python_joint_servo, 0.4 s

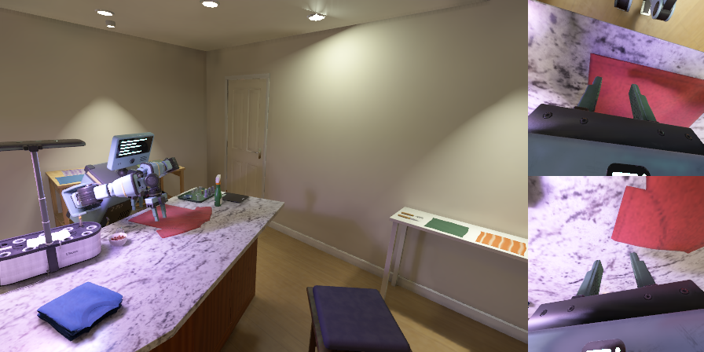R joints 146 32 -96 70 -82 94 -140, 649 -242 120, 21 -2 -98, 4 100 -1, 46. L joints 152 -3 -89 96 118 -86 99, 351 -103 80, 0 0 -100, 0 100 0, 46. Torso joints 311. Base. Camera 1607 -1334 727, -32 92 -25, 94 34 5
right.servo_j([2.556, 0.560, -1.675, 1.224, -1.431, 1.633, -2.445])
right.gripper.move(0.046)
left.servo_j([2.651, -0.049, -1.554, 1.682, 2.065, -1.505, 1.721])
left.gripper.move(0.046)
torso.move(0.311)
base.move(0.000, 0.000, 0.000)

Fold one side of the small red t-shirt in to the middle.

right.servo_j([2.467, 0.497, -1.681, 1.135, -1.382, 1.672, -2.501])
right.gripper.move(0.040)
left.servo_j([2.621, -0.123, -1.579, 1.636, 2.032, -1.476, 1.737])
left.gripper.move(0.040)
